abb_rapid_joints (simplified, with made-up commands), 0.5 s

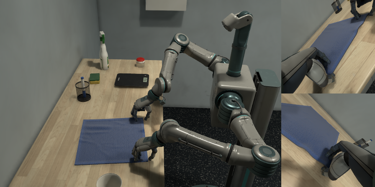R joints 117 14 69 108 -88 -74 108, 486 108 16, 2 0 -100, 97 26 2, 34, tips 15 23 122, 24 72 123, 6 72 123, -8 32 78, -18 32 70. L joints 93 113 91 131 67 65 173, 419 375 15, 3 0 -100, -99 16 -3, 34, tips 15 -23 122, 21 -72 122, 4 -71 123, -12 -73 120, -28 -74 108. Torso joints 745. Camera 280 1211 874, 16 -83 -53, -98 -18 0
T_ROB_R: MoveAbsJ [116.8,13.8,69.3,107.6,-88.4,-73.9,107.7], v10, fine, tool0;
T_ROB_R: g_MoveTo 33.8;
T_ROB_R: Set_thumb [15.0,23.1,121.9];
T_ROB_R: Set_index [23.5,72.1,122.8];
T_ROB_R: Set_middle [6.1,71.7,122.9];
T_ROB_R: Set_ring [-8.4,31.7,78.0];
T_ROB_R: Set_little [-18.5,32.2,70.5];
T_ROB_L: MoveAbsJ [93.0,112.8,90.5,131.2,66.8,64.9,173.3], v10, fine, tool0;
T_ROB_L: g_MoveTo 33.7;
T_ROB_L: Set_thumb [15.1,-23.0,121.6];
T_ROB_L: Set_index [21.2,-72.1,122.3];
T_ROB_L: Set_middle [4.0,-71.4,122.7];
T_ROB_L: Set_ring [-12.4,-72.8,119.8];
T_ROB_L: Set_little [-27.5,-74.3,107.7];
Set_torso [745.2];

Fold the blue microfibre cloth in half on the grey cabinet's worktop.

T_ROB_R: MoveAbsJ [116.2,13.3,69.1,106.2,-88.1,-73.4,106.5], v20, fine, tool0;
T_ROB_R: g_MoveTo 19.2;
T_ROB_R: Set_thumb [15.1,31.0,121.9];
T_ROB_R: Set_index [23.6,65.1,122.8];
T_ROB_R: Set_middle [6.2,63.6,122.7];
T_ROB_R: Set_ring [-8.3,31.6,77.7];
T_ROB_R: Set_little [-18.0,32.5,70.0];
T_ROB_L: MoveAbsJ [97.0,111.5,86.6,130.2,65.2,66.5,173.1], v40, fine, tool0;
T_ROB_L: g_MoveTo 0.0;
T_ROB_L: Set_thumb [19.0,-59.5,107.4];
T_ROB_L: Set_index [20.2,-51.9,118.3];
T_ROB_L: Set_middle [4.0,-58.7,119.7];
T_ROB_L: Set_ring [-12.4,-65.7,119.8];
T_ROB_L: Set_little [-27.5,-67.6,107.7];
